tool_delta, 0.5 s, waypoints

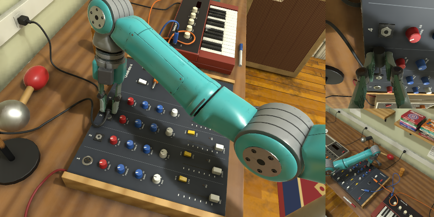R -82 498 405, -3 97 -26, 99 0 -11, 17. Camera 576, 9 77 63, 99 -12 0

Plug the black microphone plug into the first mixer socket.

R501501505500500499510
